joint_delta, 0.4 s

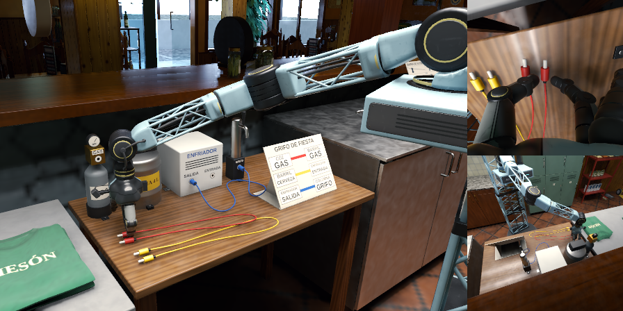R joints 6 109 77 52 83 -69 -98, 835 294 33, -2 1 -100, 84 -54 -2, 21, tips 0 -24 176, 30 125 157, 0 21 178, -30 124 157. Torso joints 776. Base. Camera -38 1040 716, 51 -78 -36, -83 -55 3

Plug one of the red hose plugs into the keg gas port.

R495507498488498510496499t500500500m500499500r500500500 B500500500
